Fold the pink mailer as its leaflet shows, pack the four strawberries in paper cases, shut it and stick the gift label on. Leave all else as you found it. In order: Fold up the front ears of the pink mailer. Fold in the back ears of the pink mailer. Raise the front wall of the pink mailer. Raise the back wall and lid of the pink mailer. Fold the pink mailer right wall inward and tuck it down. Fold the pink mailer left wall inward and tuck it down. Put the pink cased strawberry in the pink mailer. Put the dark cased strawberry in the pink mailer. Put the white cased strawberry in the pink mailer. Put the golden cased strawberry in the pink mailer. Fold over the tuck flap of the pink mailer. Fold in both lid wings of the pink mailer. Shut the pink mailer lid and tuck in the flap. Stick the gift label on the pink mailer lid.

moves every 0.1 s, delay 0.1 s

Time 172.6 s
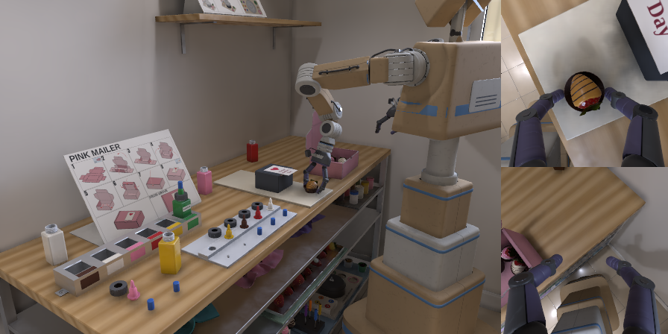C519 R660612710476587544596514526067t500458646i500541647e707519709 L559644607470593480445501583057t500537646i500463647e553540599

Lt500495500i500505500
Lt500495500i500505500
Lt500495500i500505500
Lt500498500i500505500
Lt500497499i500505499
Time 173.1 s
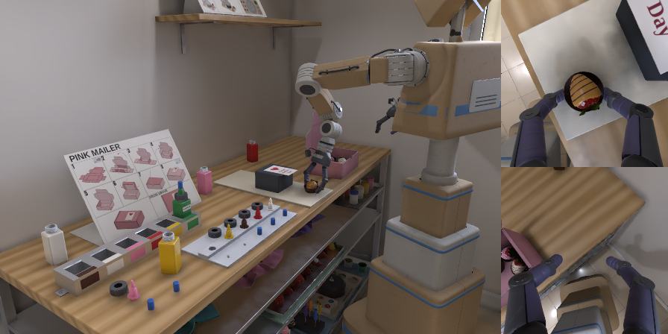C519 R660612710476587544596514526067t500458646i500541647e707519709 L559644607470593480445501583047t500531646i500468647e553540599

Lt500496499i500507499
hold
Lt500495499i500507498
hold
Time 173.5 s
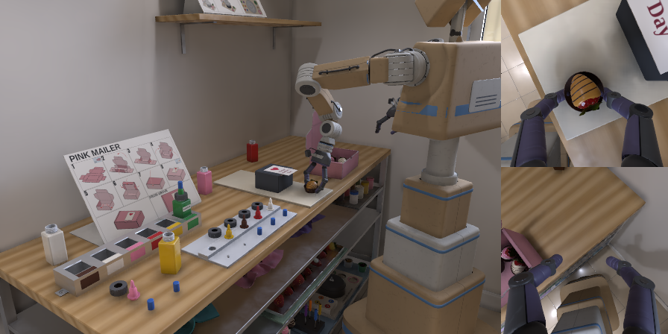C519 R660612710476587544596514526067t500458646i500541647e707519709 L559644607470593480445501583045t500531646i500469647e553540599

Lt500495499i500507499
hold
hold
L502485500
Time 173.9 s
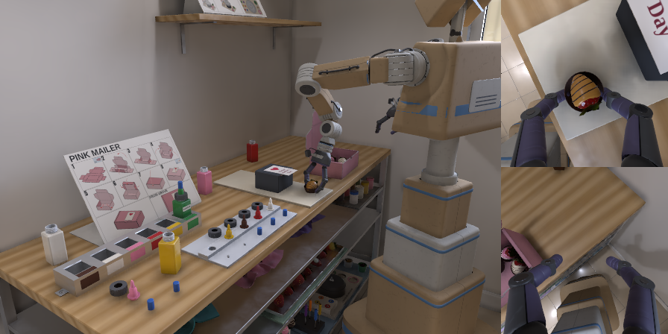C519 R660612710476587544596514526067t500458646i500541647e707519709 L559644607470593480445501583044t500530646i500470647e553540599

L504471501
L506459503
Re500501500 L507452506500501500500e502460507
L509448513500503500500e507452512
